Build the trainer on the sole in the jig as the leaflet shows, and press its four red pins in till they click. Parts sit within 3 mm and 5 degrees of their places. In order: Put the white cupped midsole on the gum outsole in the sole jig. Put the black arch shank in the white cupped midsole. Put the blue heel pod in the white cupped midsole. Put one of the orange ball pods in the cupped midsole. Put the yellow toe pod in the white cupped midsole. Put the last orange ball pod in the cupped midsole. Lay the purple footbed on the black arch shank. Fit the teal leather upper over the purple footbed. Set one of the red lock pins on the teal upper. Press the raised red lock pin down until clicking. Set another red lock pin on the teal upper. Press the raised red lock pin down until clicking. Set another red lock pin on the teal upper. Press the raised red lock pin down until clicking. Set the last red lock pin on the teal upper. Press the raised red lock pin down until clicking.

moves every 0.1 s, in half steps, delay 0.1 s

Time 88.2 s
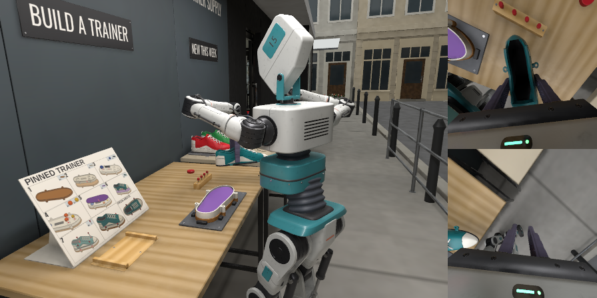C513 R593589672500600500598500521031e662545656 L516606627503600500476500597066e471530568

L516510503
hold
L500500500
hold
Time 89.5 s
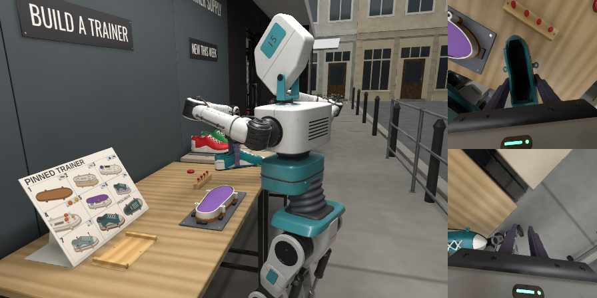C513 R573589672500600499593500536031e642545668 L508608616503600501463500593066e470531548

L501500498 B496500566
B495499570
B495499574
B495500577
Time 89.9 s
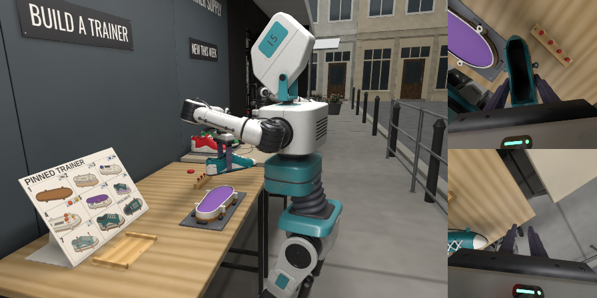C513 R548589667500600499584500555031e615545678 L497609599503600502444500583066e474531523

L498498499 B495500578
B495500579
B495499578
B495499576
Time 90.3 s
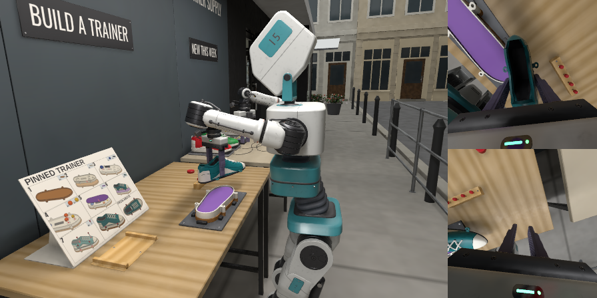C513 R521589654500600499568500573031e583545682 L487608576503600503426500567066e484531497

B495500573
B496500570
B496500565
B496500559
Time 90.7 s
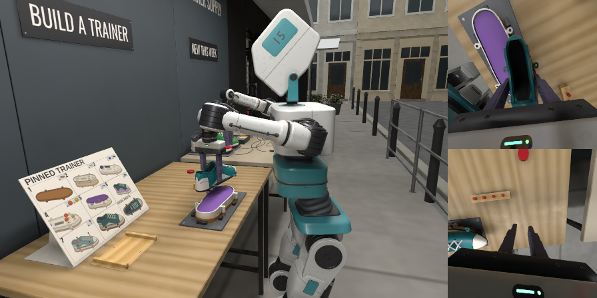C513 R500588637500600500550500587031e555545678 L485608553502600503413500548066e498531476

B496500553
B497500546
L501500503 B498500538
B498500529
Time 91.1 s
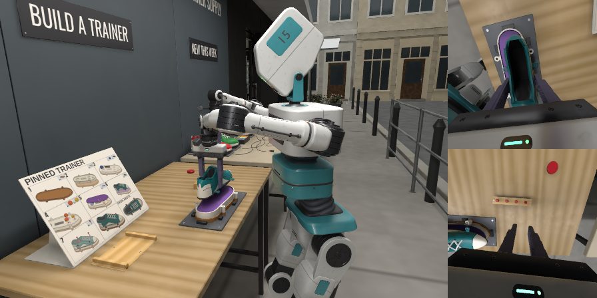C513 R487588623500600500535500594031e537545673 L486608537501600503406500534066e511531464

R501500503 B498500520
B499500512
R501500503 L501498503
hold
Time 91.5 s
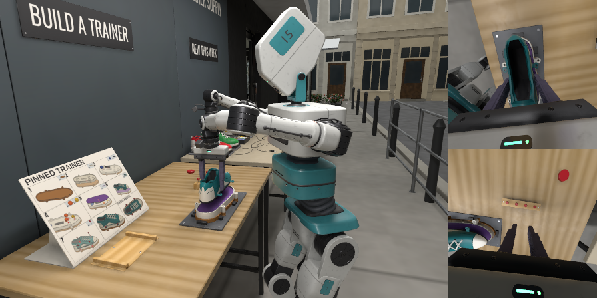C513 R484588618500600500530500595031e532545671 L487608532501600503404500529066e514531462

hold
hold
R501500498
hold
hold
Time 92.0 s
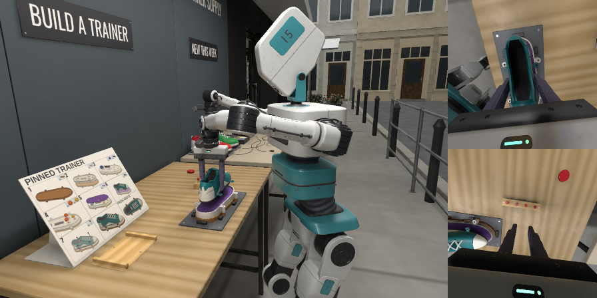C513 R484589618500600500530500595031e532545671 L487608533501600503404500529066e514531462

L501506498
L502514496
L501520498
L500522500
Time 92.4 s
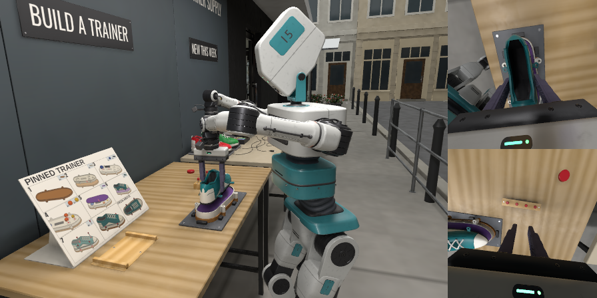C513 R484589618500600500530500595031e532545671 L487611532501600503404500529066e514531461

L500514500
hold
hold
L499508506
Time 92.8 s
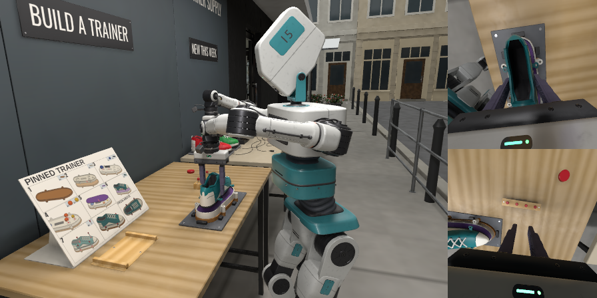C513 R484589618500600500530500595031e532545671 L487613532501600503404500529066e514533461

L497518510502502501500
L496518503
L497512492
L497506488
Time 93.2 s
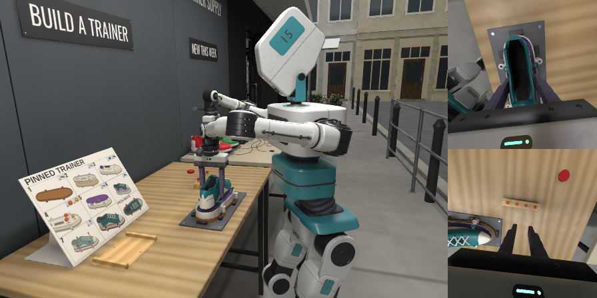C513 R484589618500600500530500595031e532545671 L486617533501600504405500530066e513535462

L496506489497500501500
L497508496495500502500
L500508500495500502500
L500506500497500501500
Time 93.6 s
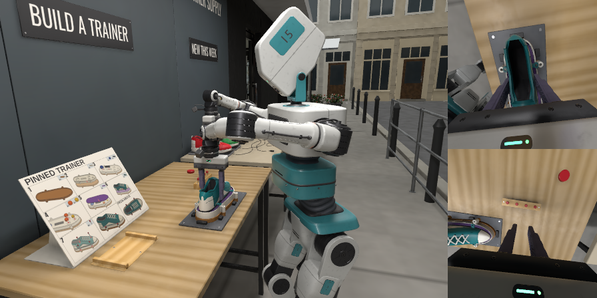C513 R484589618500600500530500595031e532545671 L486618532500600501405500530066e513535462

L500502500
hold
hold
L500502500500502500540
L500502500500502500540
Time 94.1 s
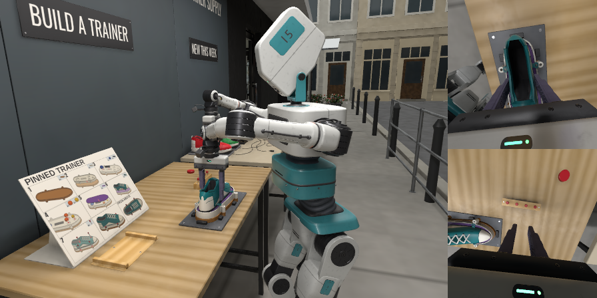C513 R484589618500600500530500595031e532545671 L486619532499600499405500530066e513535464

L500502500502500501540
L500502500502500501540
L500502500500500500540
L500500500501500498528
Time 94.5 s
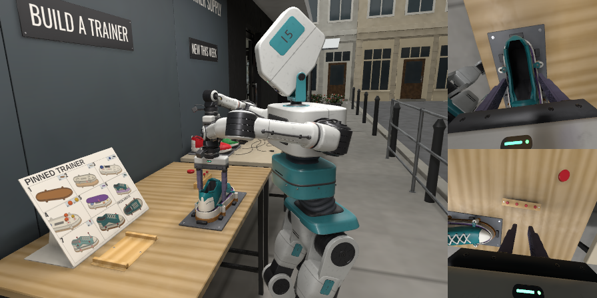C513 R484589618500600500530500595031e532545671 L486619531499600499405499530106e513535463

hold
hold
hold
hold
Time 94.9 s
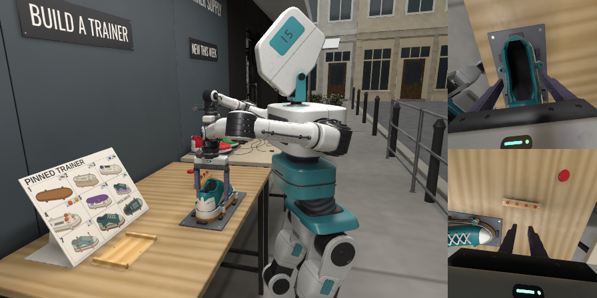C513 R484589618500600500530500595031e532545671 L486619531500600500405500530115e513535463

hold
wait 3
R488512492 L501476498
R474524481 L503450495
R461538470 L506428483
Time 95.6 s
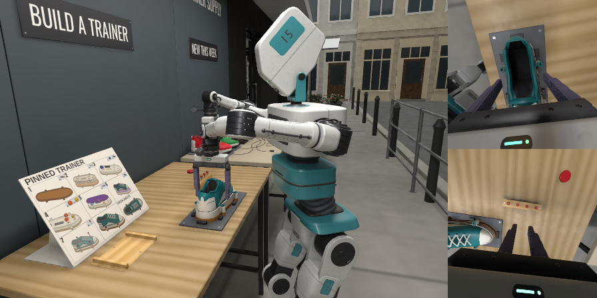C513 R481591616500600500530500595031e530545669 L486613531499600500405499530115e514532462

R451550463 L513416468
R447560462 L522416450
R449564462 L527426435
R457568469 L533442422e544470430
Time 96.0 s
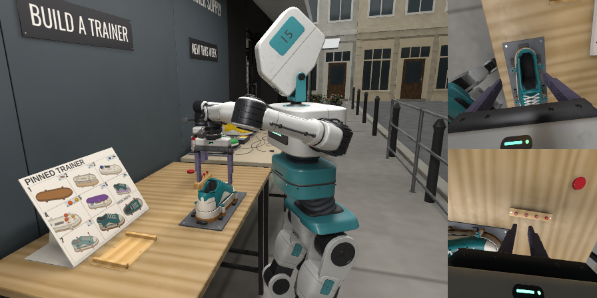C513 R470604608501600500530500595031e519545664 L490595521499600500405499530115e520524451

R469566476 L537456413e552476423
R484552488 L540466408
R493536497 L541476404
R498520499 L542486403
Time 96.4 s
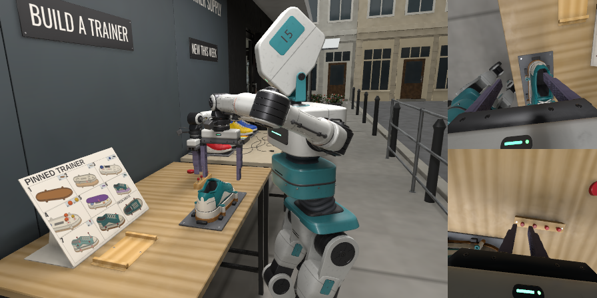C513 R465616605501600500530500595031e515548661 L499587500499600501405499530115e533521433

L540490402
L541494400
L543496401497498496500e580522439
L540498402e586522446
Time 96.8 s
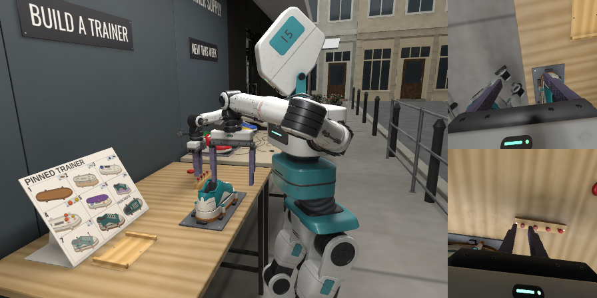C513 R466617604500600499530500595031e515548661 L508585478499600500405499530115e551526417

L540500402e587528453
L539504404e586534459
L536508411
L527514435
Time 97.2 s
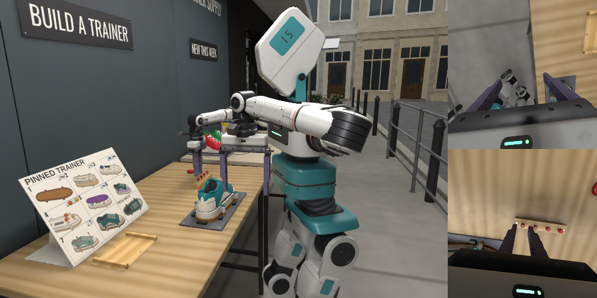C513 R466617604500600499530501595031e515548661 L517586457500600500404500530115e571534407

L516518461
L507512481
hold
L500500500
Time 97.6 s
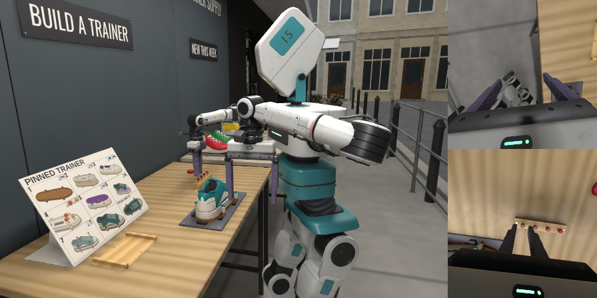C513 R466617605500600499530500595031e515548661 L519588452500600500404500530115e576537405

hold
R500502500
R498514499500498500500
R497528501502498501500
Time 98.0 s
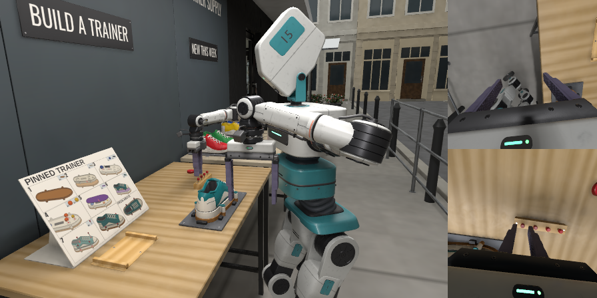C513 R465618604500600499530500595031e515548661 L519588452500600499404501529115e575537406

R497532501
R500526500
R500514500
R502506501
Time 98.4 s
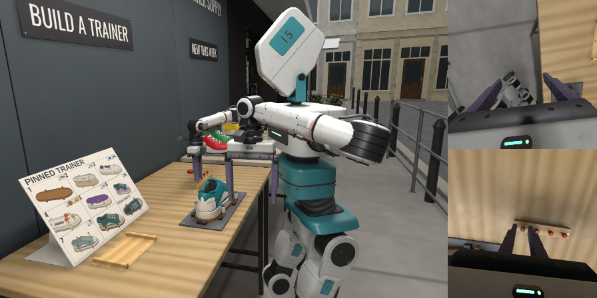C513 R465623604500600500529500596031e515550661 L519588452500600499404501529115e575537406

hold
R500500500500500500469
hold
hold
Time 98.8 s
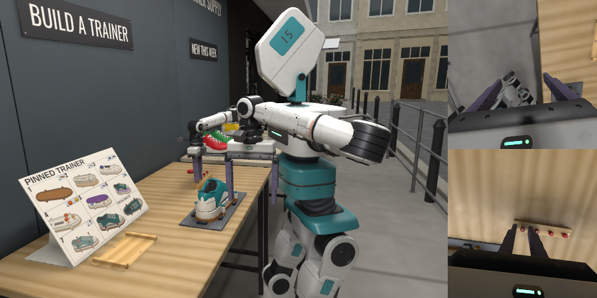C513 R465623605500600500529500596023e515550661 L519588452500600499404501529115e575537406

hold
hold
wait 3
R500486500e501488498
R500470500
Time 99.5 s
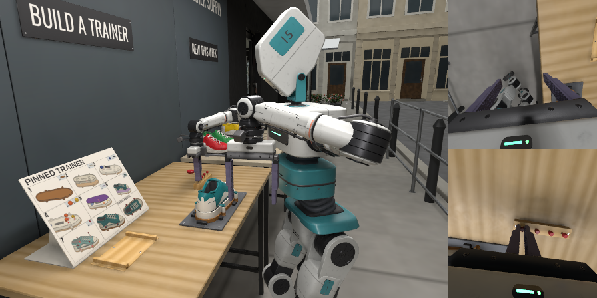C513 R465623605500600500529500596011e515549661 L519588452500600499404501529115e575537406

R500462500
R501460498
R504450487
R510442469
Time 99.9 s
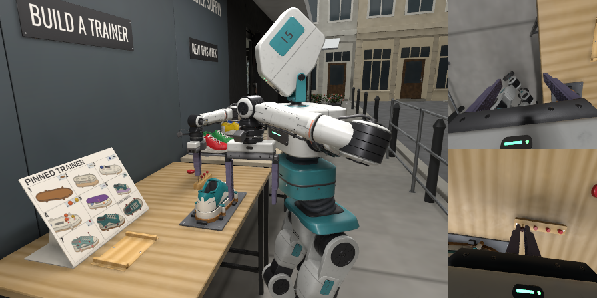C513 R465614604500600500530500596011e515546660 L519588452500600499404501529115e575537406

R520448445
R526460424
R527470415
R528474414498500499500e458478453
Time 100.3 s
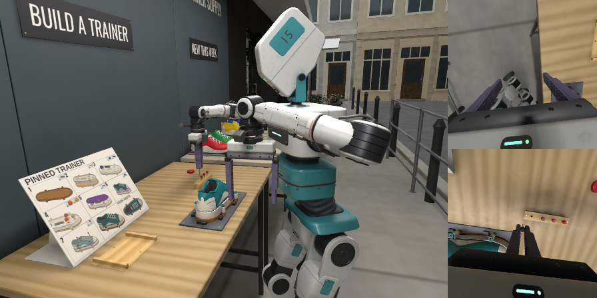C513 R470604590499600501529500596011e507542653 L519588452500600499404501529115e575537406

R531478413e460474450
R529482412
R527492415
R524504427
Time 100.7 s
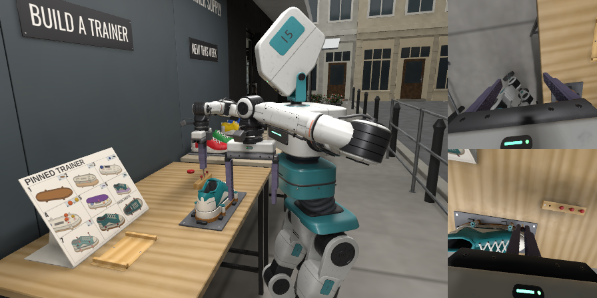C513 R476599571500600501529500596011e497538641 L519588452500600499404501529115e575537406

R514518456
R506526483
R501518498
hold
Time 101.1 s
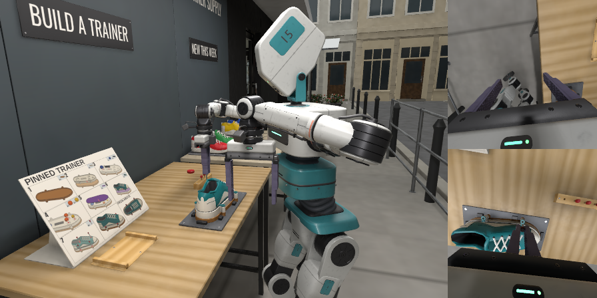C513 R479603563500600500530500596011e495539636 L519588452500600499404501529115e575537406

hold
hold
R502516501
R502530501
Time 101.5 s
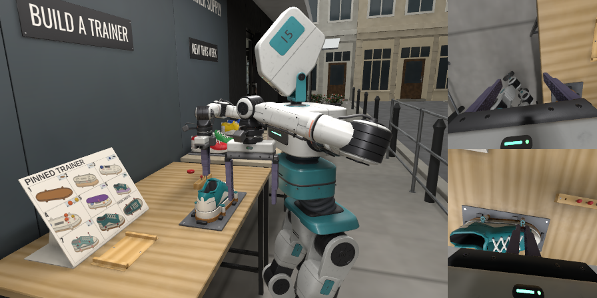C513 R479605563500600500529500596011e495540636 L519588452500600499404500529115e575537406

R502530501
R500524500
R500522500
R500516500
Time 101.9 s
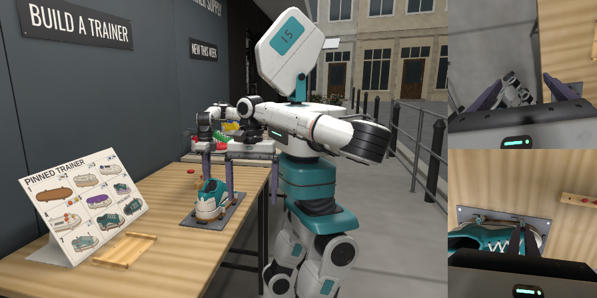C513 R479610563500600500529500596011e494542637 L519588452500600499404501529115e575537406

R500508500
hold
hold
R500510500
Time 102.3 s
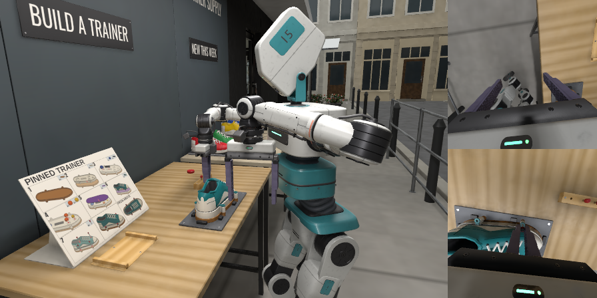C513 R479612563500600500529500596011e494543637 L519588452500600499404501529115e575537406

R500520500
R500520500
R500516500500500500510
R500514500500500500509
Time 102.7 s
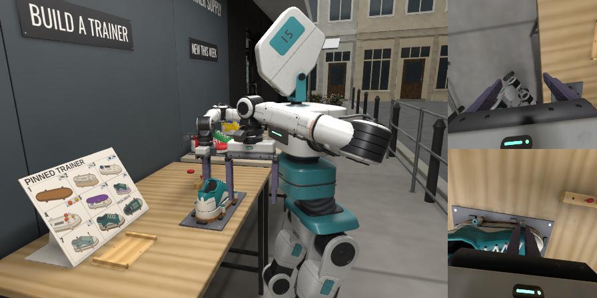C513 R479615563500600500530500596011e494545637 L519588452500600499404500529115e575537406

hold
hold
L500500500
R498492499
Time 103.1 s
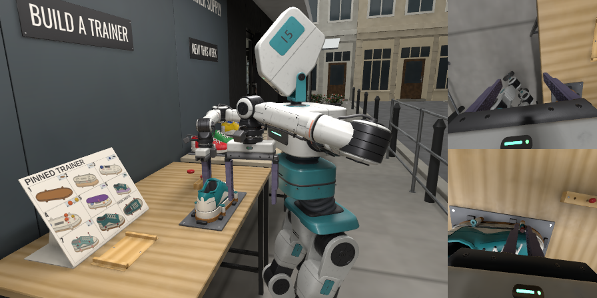C513 R479616563500600500529500596020e494545637 L519588452500600499404500529115e575537406

R497484501
R497482501
R497486501
R497492501
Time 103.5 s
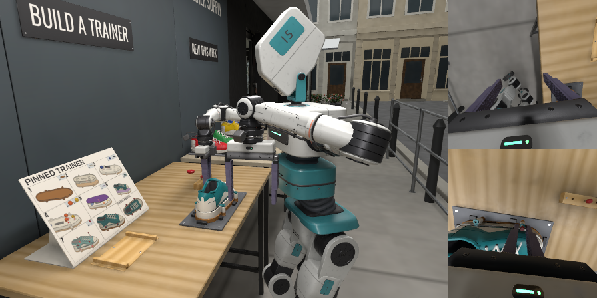C513 R479613563500600500529500596020e494544637 L519588452500600499404501529115e575537406

hold
R500500500
R500500500500500500480
hold
hold
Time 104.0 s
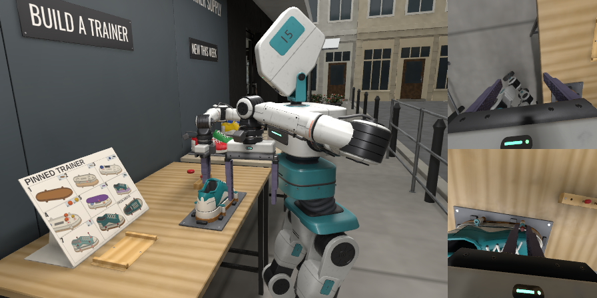C513 R479612563500600500529500596008e494544637 L519588452500600499404501529115e575537406

hold
R500502500
R500510500
R500518500e500500500
